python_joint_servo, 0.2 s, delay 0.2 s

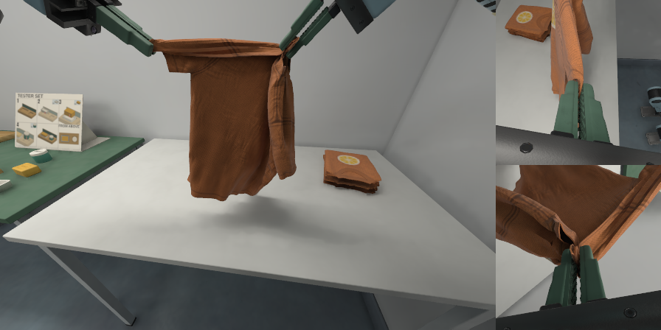R joints 151 27 -65 75 -75 85 -111, 586 -70 1232, 41 59 -70, 1 76 65, 6. L joints 156 33 -82 54 -37 94 -65, 581 163 1233, 1 -79 -61, -95 18 -25, 4. Torso joints 288. Base. Head 0 31. Camera 250 -1 1209, 85 0 -53, 0 -100 0
right.servo_j([2.644, 0.464, -1.129, 1.305, -1.317, 1.478, -1.942])
right.gripper.move(0.006)
left.servo_j([2.727, 0.580, -1.425, 0.949, -0.642, 1.636, -1.141])
left.gripper.move(0.004)
torso.move(0.288)
base.move(0.000, 0.000, 0.000)
head.move(0.000, 0.546)

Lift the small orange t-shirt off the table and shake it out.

right.servo_j([2.715, 0.447, -1.140, 1.260, -1.286, 1.513, -1.938])
right.gripper.move(0.007)
left.servo_j([2.758, 0.557, -1.364, 0.903, -0.678, 1.696, -1.098])
left.gripper.move(0.003)
head.move(0.000, 0.547)
